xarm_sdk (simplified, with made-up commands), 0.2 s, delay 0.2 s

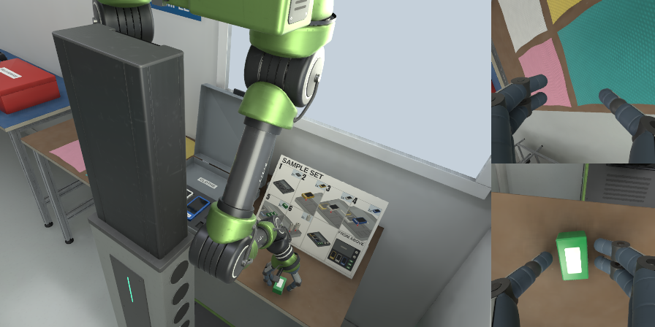R 180 -284 23, -1 0 -100, -18 98 0, 48, tips 0 -33 146, 12 32 147, -12 32 147. L 246 548 185, 29 51 -81, -37 -72 -58, 60, tips 0 39 146, 12 -38 147, -12 -38 147. Base. Camera -472 -476 982, 70 40 -59, 55 -83 9
right.set_servo_cartesian([179.6, -284.2, 23.5, -180.0, -0.4, -169.7])
right.set_gripper_position(326)
right.move_thumb(0.0, -33.1, 145.5)
right.move_index(11.5, 32.4, 146.6)
right.move_middle(-11.5, 32.5, 146.7)
left.set_servo_cartesian([246.0, 548.0, 185.3, -144.2, -1.0, -28.2])
left.set_gripper_position(406)
left.move_thumb(0.0, 39.4, 145.5)
left.move_index(11.5, -37.8, 146.5)
left.move_middle(-11.5, -38.2, 146.6)
base.move(0.0, 0.0, 0.0)

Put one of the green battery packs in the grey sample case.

right.set_servo_cartesian([180.0, -284.1, 23.5, -180.0, -0.4, -169.8])
right.set_gripper_position(155)
right.move_thumb(0.0, -19.8, 145.6)
right.move_index(11.5, 19.2, 146.6)
right.move_middle(-11.5, 19.2, 146.7)
left.set_servo_cartesian([246.0, 548.3, 185.2, -144.2, -1.0, -28.2])
left.set_gripper_position(405)
left.move_thumb(0.0, 39.8, 145.5)
left.move_index(11.5, -37.6, 146.5)
left.move_middle(-11.5, -38.6, 146.6)
